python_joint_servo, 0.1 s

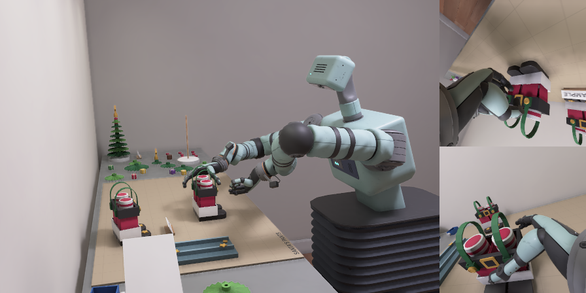R joints 56 61 -39 117 44 -48 131, 610 -105 108, 28 85 -45, 95 -32 -2, 81, tips 13 -20 98, 18 99 99, 3 99 99. L joints 116 39 -99 125 45 -83 5, 532 -39 104, 100 -1 -7, 6 70 71, 10, tips 14 -23 90, 14 -56 92, 6 -36 62. Torso joints 124. Base. Camera 858 1347 539, -21 -96 -20, -98 22 -3
right.servo_j([0.985, 1.071, -0.681, 2.048, 0.770, -0.845, 2.280])
right.gripper.move(0.081)
right.move_thumb(0.013, -0.020, 0.098)
right.move_index(0.018, 0.099, 0.099)
right.move_middle(0.003, 0.099, 0.099)
left.servo_j([2.017, 0.674, -1.731, 2.182, 0.787, -1.441, 0.089])
left.gripper.move(0.010)
left.move_thumb(0.014, -0.023, 0.090)
left.move_index(0.014, -0.056, 0.092)
left.move_middle(0.006, -0.036, 0.062)
torso.move(0.124)
base.move(0.000, 0.000, 0.000)

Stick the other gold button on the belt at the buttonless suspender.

right.servo_j([0.963, 1.140, -0.658, 2.070, 0.808, -0.802, 2.259])
right.move_index(0.018, 0.099, 0.098)
